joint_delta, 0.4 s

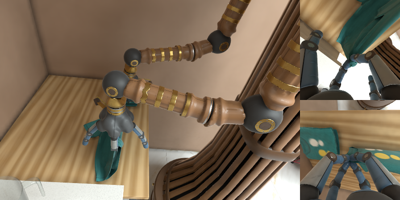R joints 5 3 -25 83 -10 -81 -31, 563 -129 141, 13 -15 -98, 60 80 -4, 4, tips 0 -13 176, 13 -3 175, -2 11 175, -14 2 176. L joints -60 -4 56 98 4 -96 102, 524 229 208, 0 -1 -100, 13 -99 1, 3, tips 0 15 175, 115 0 177, 0 -7 172, -116 0 177. Torso joints 762. Camera 415 692 827, 1 -77 -63, -99 -10 12

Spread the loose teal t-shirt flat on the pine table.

R477601497447554401510496t500507496i490502495m502491495r512498493 L574636536475379456374497t500497498i500500500m500505497r500500500
